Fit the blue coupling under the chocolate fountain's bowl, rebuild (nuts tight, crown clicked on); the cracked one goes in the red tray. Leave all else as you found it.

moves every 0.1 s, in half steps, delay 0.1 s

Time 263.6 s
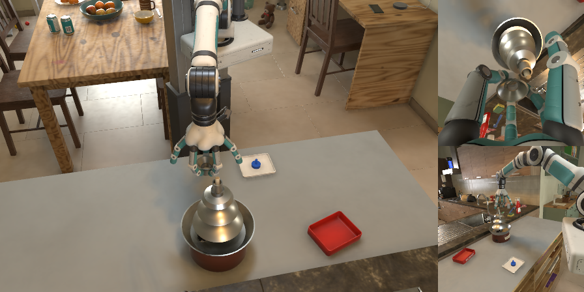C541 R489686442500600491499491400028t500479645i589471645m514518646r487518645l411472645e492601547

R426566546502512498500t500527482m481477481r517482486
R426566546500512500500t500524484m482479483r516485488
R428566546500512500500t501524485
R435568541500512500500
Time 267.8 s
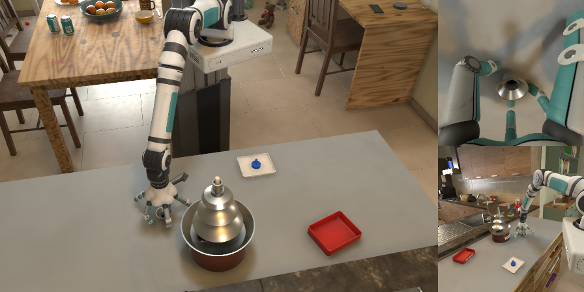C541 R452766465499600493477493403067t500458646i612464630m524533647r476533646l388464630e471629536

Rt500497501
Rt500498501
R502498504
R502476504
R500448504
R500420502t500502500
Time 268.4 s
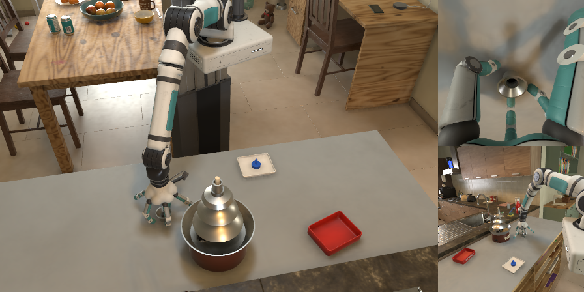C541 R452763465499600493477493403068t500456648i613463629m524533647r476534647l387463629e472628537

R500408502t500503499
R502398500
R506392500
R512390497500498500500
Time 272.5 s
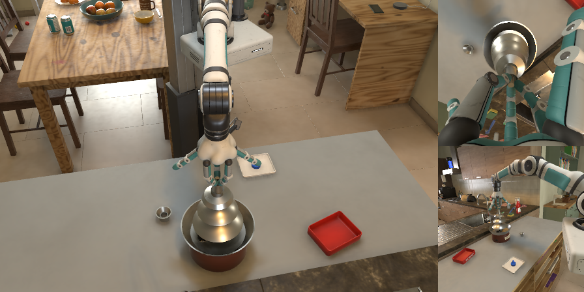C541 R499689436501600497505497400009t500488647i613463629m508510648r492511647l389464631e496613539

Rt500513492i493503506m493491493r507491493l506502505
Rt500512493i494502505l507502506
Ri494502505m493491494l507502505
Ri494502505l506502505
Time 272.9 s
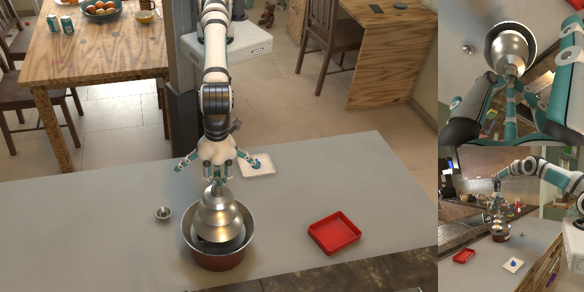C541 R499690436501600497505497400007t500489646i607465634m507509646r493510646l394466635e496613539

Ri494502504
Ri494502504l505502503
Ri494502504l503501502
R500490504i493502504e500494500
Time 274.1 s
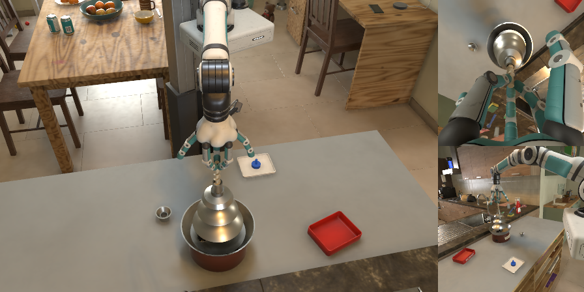C541 R499674436501600497505497400007t500489646i590471644m507509646r493510646l405469643e496599540

R500454502e500460498
R500454504e500458500
R500454504e500458500
R500452504e500458498
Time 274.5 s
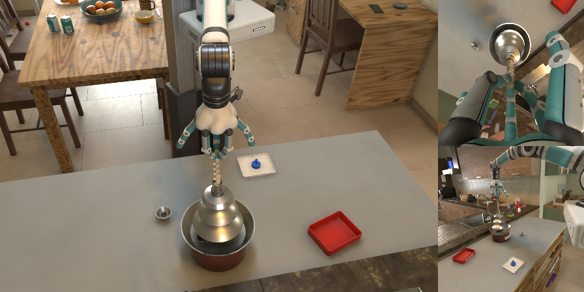C541 R499664436501600497505497400007t500489646i590471645m507509646r493510646l406469643e496589540

R500454502e502458498
R500460502e502460498
R500472504e502466498
R500486504
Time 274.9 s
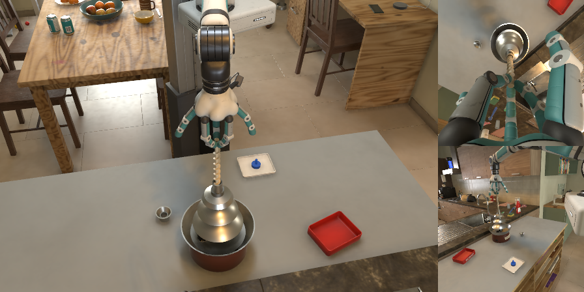C541 R498655436501600497505497400007t500489646i590471645m507509646r493510646l406469643e496579539

hold
hold
hold
hold
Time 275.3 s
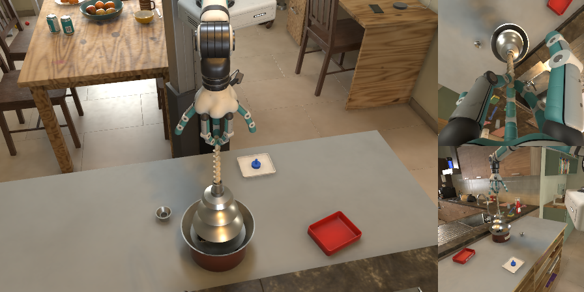C541 R498653436501600497505497400007t500489646i590471645m507509646r493510646l406469643e496577539

R500468504
R500442506498500500500t500517489m490486490r510488491
R499422510496500500500t500520486m489484487r511486488
R499420516496500500500l501501500
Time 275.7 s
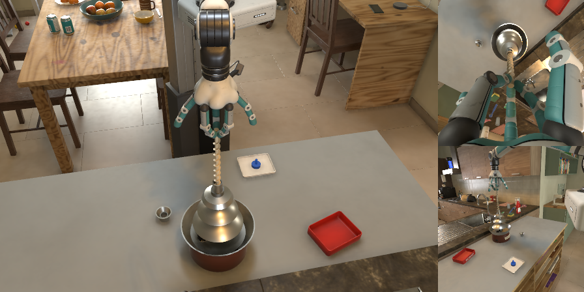C541 R498646436501600496505496400007t500489646i590471645m507509646r493510646l406469643e496575540

R501428514496500500500
R501446512496500500500t500521486m488484487r512485489l502501501
R499472508t500522485m488483486r512484488l503501501
R500490504t500522484r512484487
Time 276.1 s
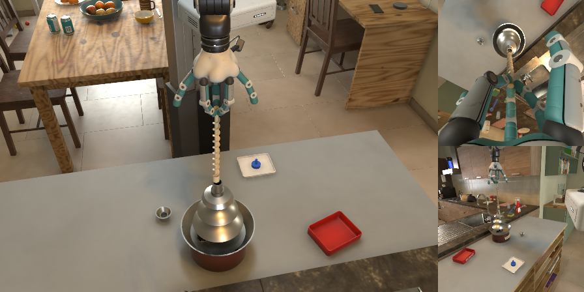C541 R499632438501600493505493400006t500490645i590471645m507509646r493510646l408470644e496568545

Rl503501501
Rt500521485r512484487
R499496508
R498496530
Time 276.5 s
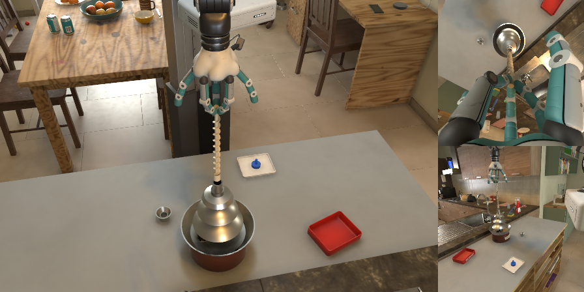C541 R499632438501600493505493400006t500490645i590471645m507509646r493510646l411471645e496568545

R492498552
R471504560500504500500
R445514556500508500500t500520486m488484487r512485488
R421526538500512500500
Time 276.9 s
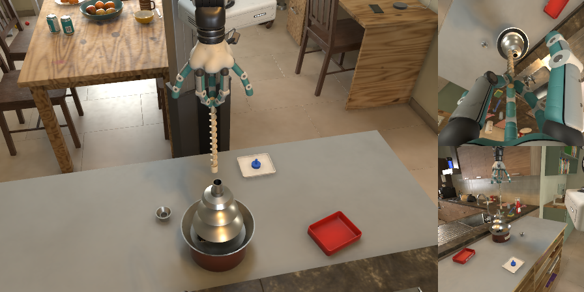C541 R494633448501600493503493400006t500490645i590471645m507509646r493510646l411471645e495558553

R406534521502514500500
R401538514502516500500
R401536514502516500500
R400534516502516500500
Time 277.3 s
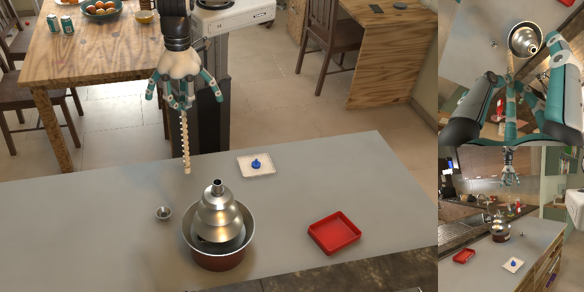C541 R474641453500600494492494400006t500490645i590471645m507509646r493510646l411471645e488555556

R400534516500518500500
R400534516500518500500
R400534518500516500500
R402534516500516500500
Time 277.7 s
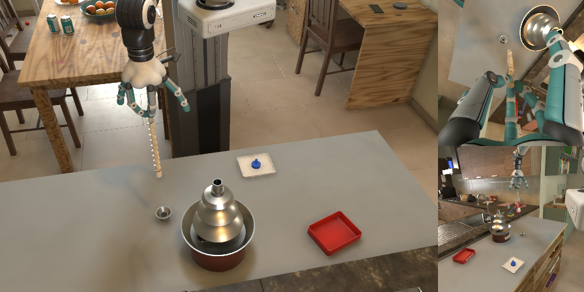C541 R452649456500600495480495402006t500490645i590471645m507509646r493510646l411471645e479558555

R402534516500516500500
R402534516502516500500
R402534516502516500500
R402534516500516500500
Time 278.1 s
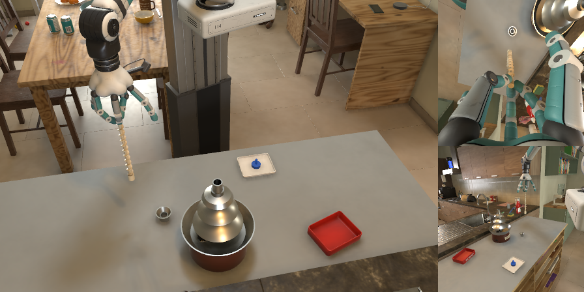C541 R431657460500600496468496405006t500490645i590471645m507509646r493510646l411471645e469563553

R402534516500518500500
R402534516500518502500
R402534516500516502500
R406532517500516500500
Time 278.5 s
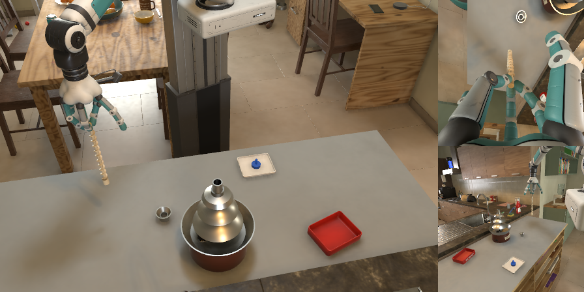C541 R409666463500600496456496410006t500490645i590471645m507509646r493510646l411471645e458573551

R413530515500514500500
R431524513500512502500
R451516510500508502500
R477506506
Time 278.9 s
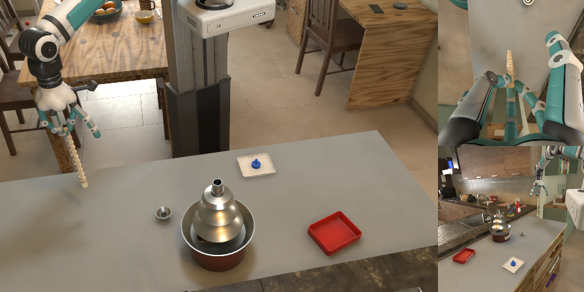C541 R391672466500600497447497415006t500490645i590471645m507509646r493510646l411471645e449585550

R496500506
hold
hold
R500498502
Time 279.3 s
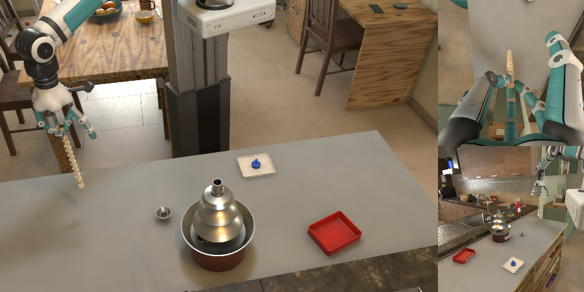C541 R390673466499600496447497416006t500490645i590471645m507509646r493510646l411471645e447587550

hold
R502500504
R502508504e498516500
R502522502e498532498
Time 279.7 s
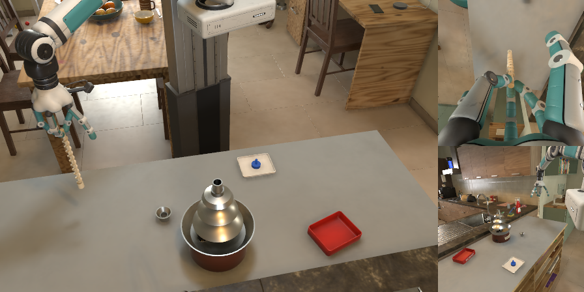C541 R390673466499600496447497416006t500490645i590471645m507509646r493510646l411471645e447587550

R502536502e498542498
R502544502e498546498
R502552504e498550498
R502544504e498548500
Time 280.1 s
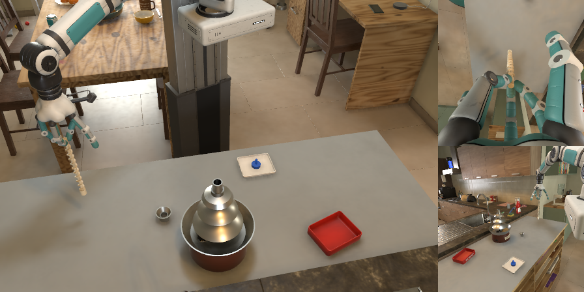C541 R390683466499600497447497416006t500490645i590471645m507509646r493510646l411471645e447595550

R502540504e498546500
R502540504e498548500
R500542504e498548500
R500540502e498548498
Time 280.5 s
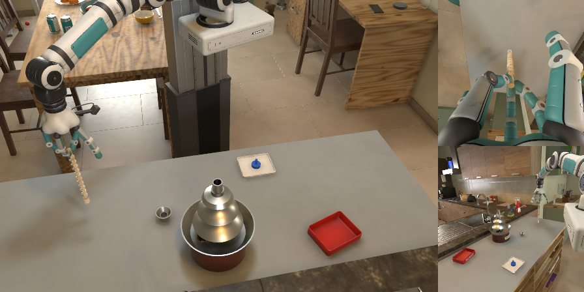C541 R390692466499600497447497416006t500490645i590471645m507509646r493510646l411471645e447605550

R502538502e498546498
R502540502e498546500
R502540504e498546500
R502540504e498546500
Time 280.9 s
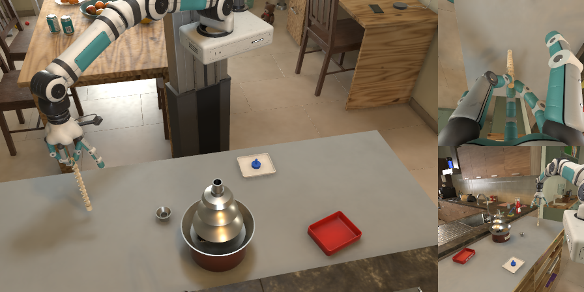C541 R390702466499600496447497416006t500490645i590471645m507509646r493510646l411471645e447614550

R500534504e500544500
R500524502e500538500
Re500522500
hold
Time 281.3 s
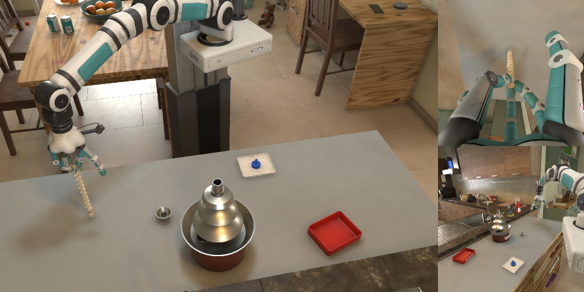C541 R389709466499600496447497416006t500490645i590471645m507509646r493510646l411471645e447623550

R502498504
hold
hold
R502506502
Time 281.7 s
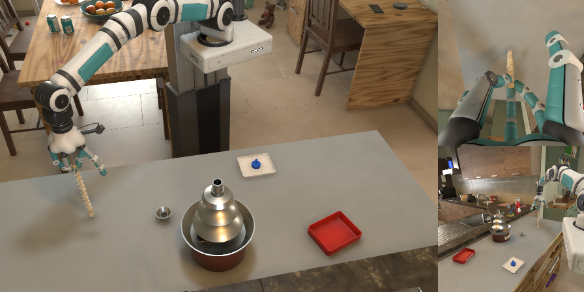C541 R390709466499600496447497416006t500490645i590471645m507509646r493510646l411471645e447624550

R502512500
R502514500
R502510500
R502502502500502500500
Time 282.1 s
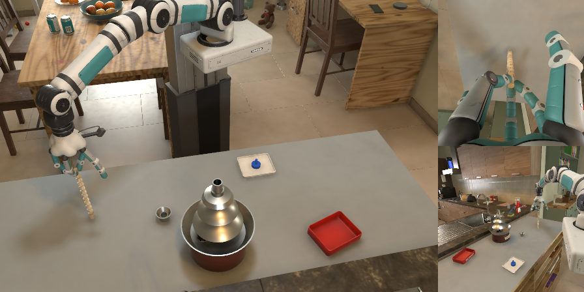C541 R390712466499600497447497416006t500490645i590471645m507509646r493510646l411471645e447625549

R502500504
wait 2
Rt500510494m494491494r506492495
Rt500501500m500499500r500499500
Rt500499500m500501500r500501500
Rm500501500r500501500
Rt500500499m500501499r500501499
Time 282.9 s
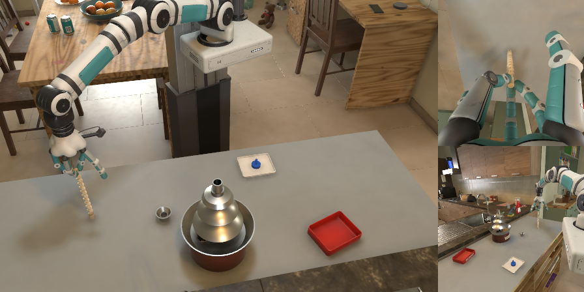C541 R390712466499600497446497416009t500488646i590471645m508510647r492510646l411471645e447625549

Rt500499499r499501499
Rt500495499i501500499m503504499r497504499l498499499
Rt500492500i511496494m504506500r496505500l489496494
Rt500493501i516495490l484495491
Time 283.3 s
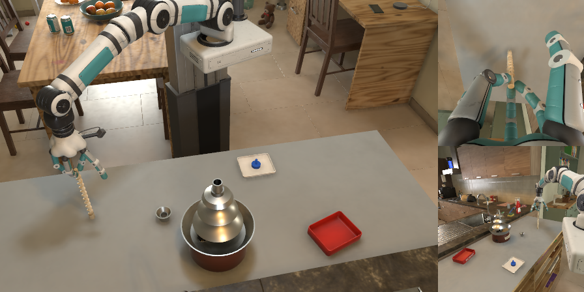C541 R390712466499600497446497416011t500487645i590471645m508511646r492512646l411471645e447626549

Rt500497501m502503501r498502501l484495490
Ri511496492l487496490
Ri507498495l491497493
Ri506498496l494498495
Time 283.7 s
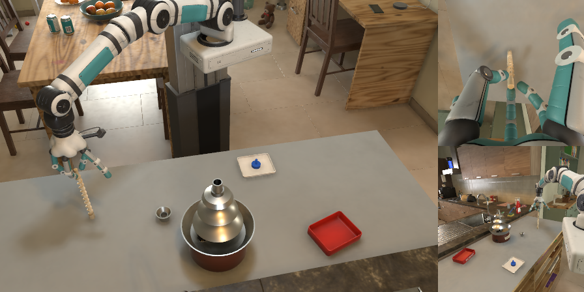C541 R390712466499600497446497416024t500480646i605466635m512516646r488516646l394466635e447626549

Ri505499496
Ri503499497l499499499
hold
hold
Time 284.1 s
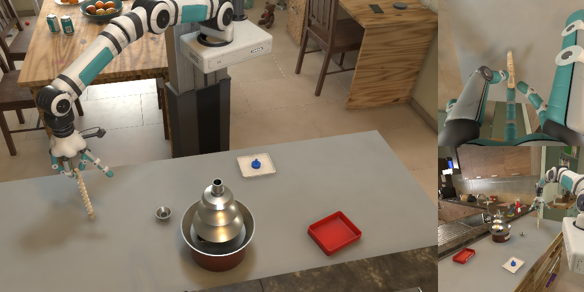C541 R390712466499600497446497416024t500480646i612464630m512516646r488516646l388464630e447626549

hold
hold
hold
hold
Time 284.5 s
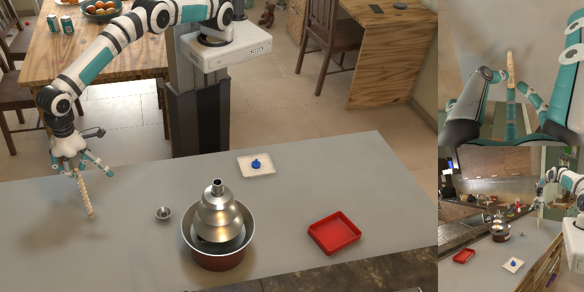C541 R390712466499600497446497416024t500480646i612464629m512516646r488516646l387463629e447626549

hold
R502472502t500498500m501501500r499502500
R510446501500498500500t500497500m502502500
R541444493500492500500t500494500m504505500r497505500
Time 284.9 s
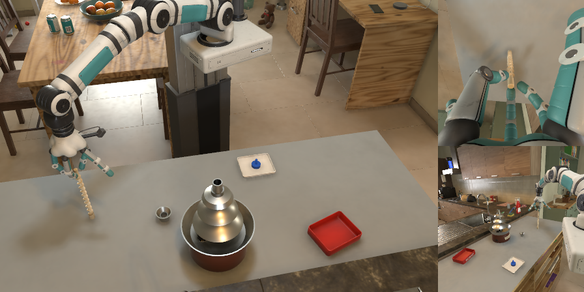C541 R390711466499600497446497416024t500480646i612464629m512516646r488516646l387463629e447625549

R575458486500488500500t500492500m505507500r495507500
R596468480500484500500t500490500m506509500r494509500
R600474478500484500500t500490500m506508500r494508500
R600476478500484500500
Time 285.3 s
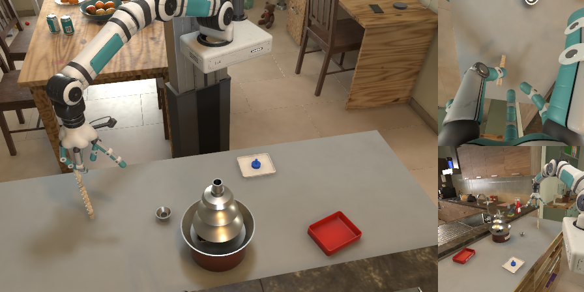C541 R404701462499600496453497412040t500471646i612464629m516523646r484523646l387463629e455615550

R600476478498484500500
R600476478498484500500
R600476478498482500500
R600476478498482500500
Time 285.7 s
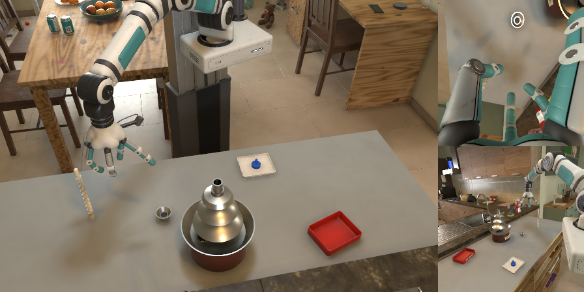C541 R425696456499600496464496407053t500465646i612464629m520528646r480528646l387463629e465607549

R600476478500484500500
R600476478500484500500
R600476478498484500500
R600476478498484500500
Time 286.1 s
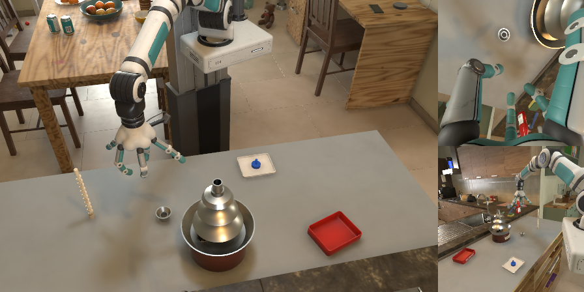C541 R447692450499600495477495403054t500465646i612464629m520528646r480528646l387463629e475604548

R600476478498484500500
R600476478500484498500
R600476480500484498500
R598476478498484500500
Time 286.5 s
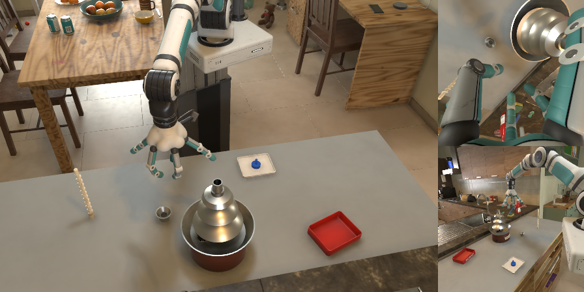C541 R469687444500600494489494401054t500465646i612464629m521528646r480528646l387463629e484603546

R598478478498484500500
R596484480498484500500
R588492481498484500500
R557510488
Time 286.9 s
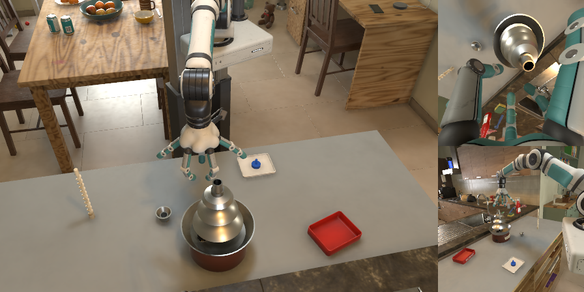C541 R490683438500600493501493400054t500465646i612464629m521528646r480528646l387463629e493606543

R526526496500496500500
R508522503
hold
hold
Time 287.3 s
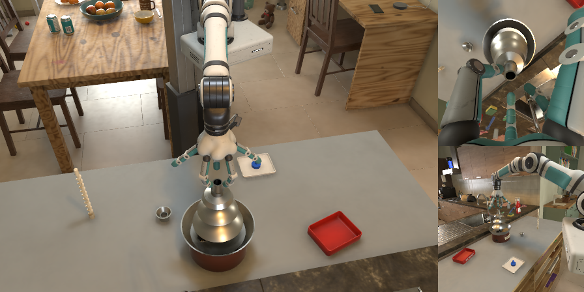C541 R499687436500600494506494400054t500465646i612464629m521528646r480528646l387463629e496610541

hold
R498520502498500500500
R498542502
R498550502
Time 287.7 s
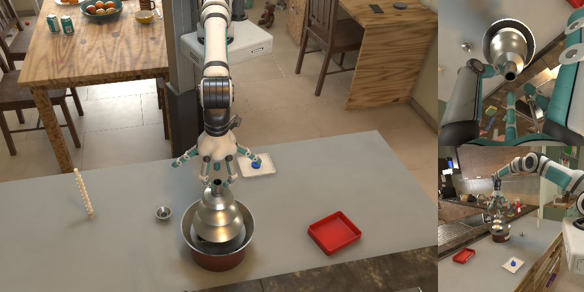C541 R499687436500600493506493400054t500465646i612464629m521528646r480528646l387463629e496610541

R500546502t500501500m499499500r500499500
R500538502t500504500m498497500r502498500
R500526504t500503499i499500501m498497499r502498499l500501500
R500512504t500500501i501500500m500499500r500500501
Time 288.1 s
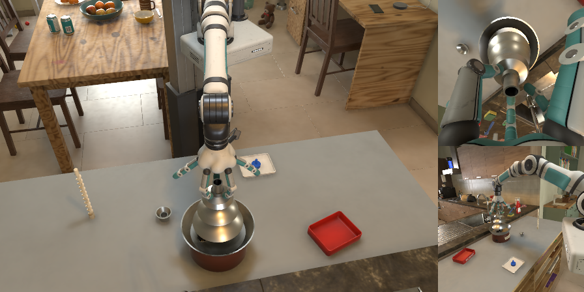C541 R498699436500600493506493400052t500466646i612464629m520527646r480527646l387463629e496613540

Rt500499500r499500500l499500499
Rt500505499i498501502m497496499r502496499l501500501
Rt500501500i499500500m500500501r501499500l499500499
Rt500503501m498498501r502497501
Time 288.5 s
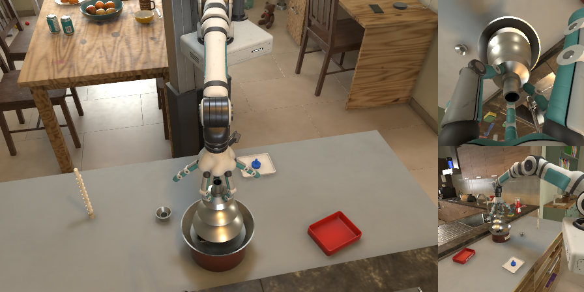C541 R498701436500600493506493400049t500467646i613464629m519526646r481526646l387464629e496613539

Rt500505501i501499499m497496501r503496501
Rt500509500m494493500r506493500
Rt500505500i501500500m496495500r503496500
Rt500505500m496495500r503496500
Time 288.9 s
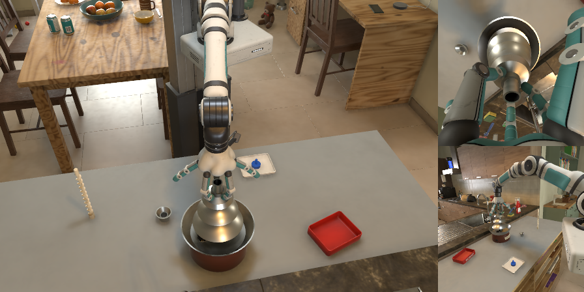C541 R498701436500600493506493400040t500472647i613463629m517523647r483523647l387464629e496613539

Rt500503498m498497498r502498498l501500501
Rt500509495i497501503m495493495r505493496l504501504
Rt500515492i494502505m492488492r508489493l506501505
Rt500516491i493502506m491488492r509489493l506502505
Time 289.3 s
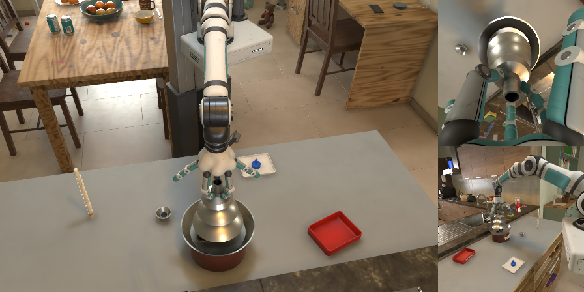C541 R498701436500600493506493400033t500476646i613463629m514520647r486520646l388464630e496613539

Rt500516492i494502505m492488493l506502505
Ri494502505r508490494l506502505
Ri494502505l506502505
Ri494502504l506502504
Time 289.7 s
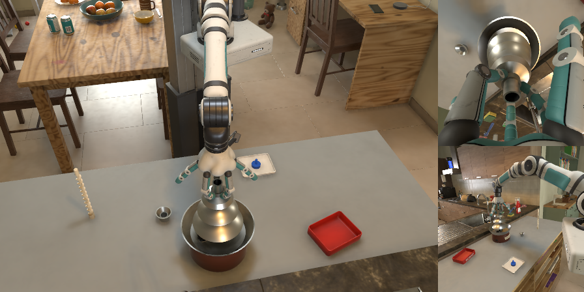C541 R498701436500600493506493400031t500477646i605466636m514519646r486519646l395466636e496613539

Ri495501503l506502504
R500494502
R500480502i495501503l506502503
R500460504
